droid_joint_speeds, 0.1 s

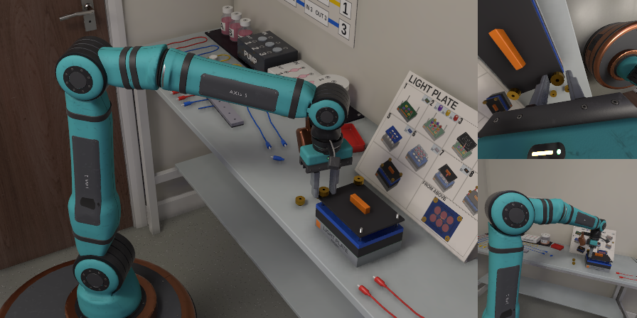R joints 34 -1 100 0 81 -120, 549 -324 114, 0 0 -100, -100 7 0, 33. Base. Camera -118 -1504 1110, 30 77 -56, 93 -37 -2

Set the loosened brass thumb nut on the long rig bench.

[0.00, 0.00, -0.01, 0.00, 0.01, 2.04, 0.70, 0.000, 0.000, 0.00]
